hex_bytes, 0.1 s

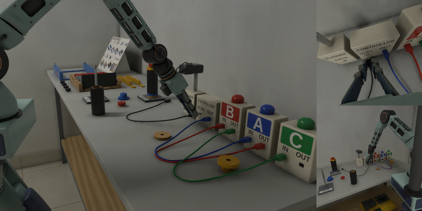R 133 338 1038, 52 82 25, 44 -1 -90, 16. Base. Camera 1244, 0 29 96, 100 0 0

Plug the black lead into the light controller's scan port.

817802815806803805FFF800800800
